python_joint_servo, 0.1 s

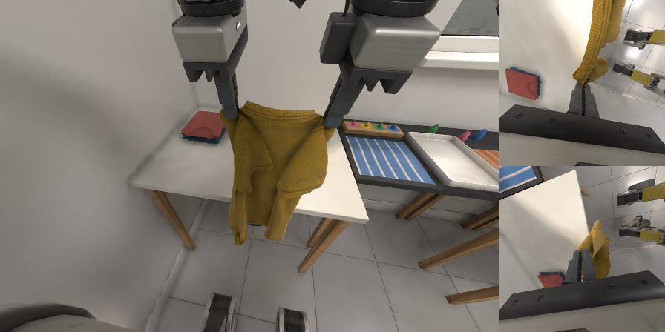R joints 139 29 -104 109 -57 84 -15, 366 -70 317, 20 2 -98, -98 2 -20, 4. L joints 131 33 -95 110 117 -91 -14, 369 86 316, 20 -2 -98, -98 1 -20, 3. Torso joints 302. Base. Camera 120 14 438, 70 12 -70, 17 -99 0
right.servo_j([2.433, 0.498, -1.823, 1.899, -0.994, 1.460, -0.253])
right.gripper.move(0.004)
left.servo_j([2.280, 0.571, -1.658, 1.919, 2.040, -1.585, -0.243])
left.gripper.move(0.003)
torso.move(0.302)
base.move(0.000, 0.000, 0.000)

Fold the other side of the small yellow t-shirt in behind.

right.gripper.move(0.006)
left.servo_j([2.281, 0.571, -1.657, 1.918, 2.041, -1.587, -0.244])
left.gripper.move(0.000)
